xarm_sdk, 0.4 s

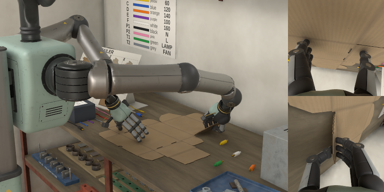R 773 -136 886, 24 63 -74, -2 77 64, 0, tips 0 -10 143, 23 6 146, 0 5 145, -23 4 145. L 493 62 873, 49 -5 -87, -3 100 -7, 126, tips 0 76 145, 23 -75 146, 0 -74 147, -23 -74 147. Base. Camera -589 -1405 1591, 59 75 -30, 78 -62 -1
right.set_servo_cartesian([772.9, -135.9, 886.1, 139.2, 11.5, 171.7])
right.set_gripper_position(0)
right.move_thumb(0.0, -9.8, 143.0)
right.move_index(23.0, 6.3, 145.7)
right.move_middle(0.0, 5.3, 145.4)
right.move_ring(-23.0, 4.3, 145.1)
left.set_servo_cartesian([492.9, 62.1, 872.8, -175.5, 29.4, -176.3])
left.set_gripper_position(850)
left.move_thumb(0.0, 76.3, 144.8)
left.move_index(23.0, -75.4, 146.1)
left.move_middle(0.0, -74.0, 146.6)
left.move_ring(-23.0, -74.0, 146.6)
base.move(0.0, 0.0, 0.0)

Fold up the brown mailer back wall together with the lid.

right.set_servo_cartesian([766.2, -137.7, 905.6, 136.8, 17.8, 173.7])
right.move_thumb(0.0, 14.6, 128.0)
right.move_index(23.0, -8.8, 138.3)
right.move_middle(0.0, -8.7, 138.9)
right.move_ring(-23.0, -9.3, 138.8)
left.set_servo_cartesian([491.0, 62.9, 865.0, -175.5, 29.0, -176.1])
left.set_gripper_position(791)
left.move_thumb(0.0, 66.2, 148.0)
left.move_index(23.0, -60.3, 151.0)
base.move(0.1, 0.0, 0.0)
